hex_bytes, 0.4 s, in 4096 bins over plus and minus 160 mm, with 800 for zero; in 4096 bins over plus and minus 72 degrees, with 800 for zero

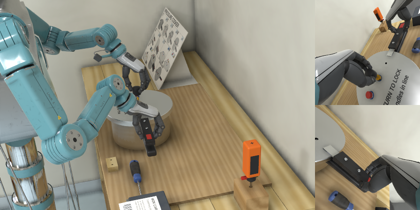R -91 836 1389, 0 100 0, 98 0 18, 27, tips 15 25 124, 21 66 126, 5 66 125. L -135 779 1626, 0 100 0, -95 0 30, 24, tips 15 -26 124, 24 -64 125, 6 -65 126. Base. Camera 994, -3 46 88, 100 7 0

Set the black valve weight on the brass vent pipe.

800800800800800800E068008008008008008008008008008057F287B800800800E84800800800800800800800800800800800800
